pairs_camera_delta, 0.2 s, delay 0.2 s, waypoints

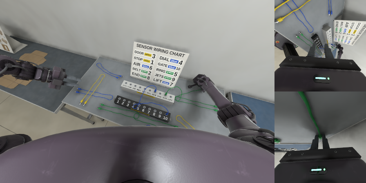R 608 -26 812, 71 30 64, -8 -87 49, 13. L -365 -54 560, 65 17 74, 53 -79 -29, 28. Base. Head 0 60. Camera 709, 0 -49 -87

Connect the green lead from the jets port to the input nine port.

R: position x=+1 y=-13 z=-24 rotation rx=-0.1 ry=-0.1 rz=+0.0 grip=-13 | L: position x=+1 y=+0 z=+0 rotation rx=+0.1 ry=-0.1 rz=+0.1 | head pan=-0.1 tilt=+0.0
